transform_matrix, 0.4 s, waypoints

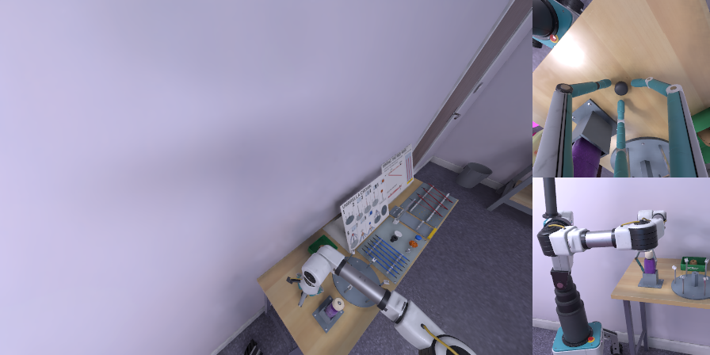R 482 25 21, -1 -1 -100, 100 1 -1, 45, tips 0 -29 200, 25 14 200, -25 14 200. Base. Camera 195 41 969, 61 40 -68, 55 -84 0
matrix: -0.011 1.000 -0.006 0.482 1.000 0.011 -0.008 0.025 -0.008 -0.006 -1.000 0.021; gripper: 0.045; thumb: 0.000 -0.029 0.200; index: 0.025 0.014 0.200; middle: -0.025 0.014 0.200
base: 0.000 0.000 0.000

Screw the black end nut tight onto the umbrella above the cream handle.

matrix: 0.003 1.000 -0.002 0.482 1.000 -0.003 -0.006 0.025 -0.006 -0.002 -1.000 0.013; gripper: 0.046; middle: -0.026 0.014 0.200
base: 0.001 0.000 0.001
